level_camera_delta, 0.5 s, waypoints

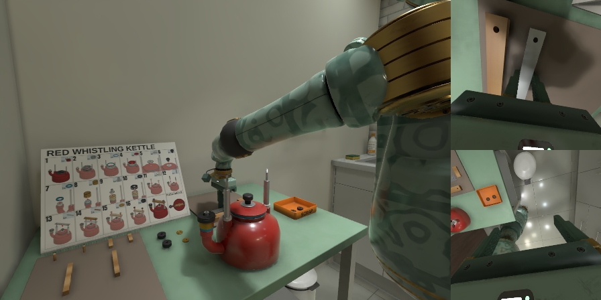R 500 -66 826, -2 100 2, 84 1 54, 110. L -9 324 753, 0 100 0, -54 0 84, 25. Base. Camera 345, 0 13 99, 100 0 0

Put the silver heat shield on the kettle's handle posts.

R500500500 L522324419500498500496 B500500500
